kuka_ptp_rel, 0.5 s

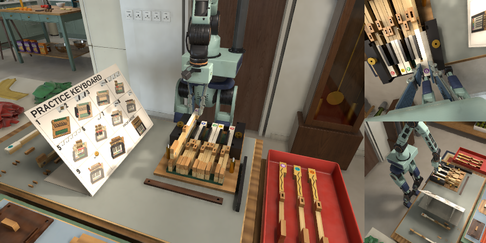R joints -10 23 1 131 -2 26 10, 382 67 132, 1 0 -100, 4 -100 0, 21. Torso joints 437. Base. Camera 1150 294 579, -79 -30 -54, -35 94 0

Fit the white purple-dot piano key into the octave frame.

PTP_REL {A1 -0.95, A2 0.87, A3 -0.05, A4 0.38, A5 -0.15, A6 -1.30, A7 1.04}
GRIP(9.5)
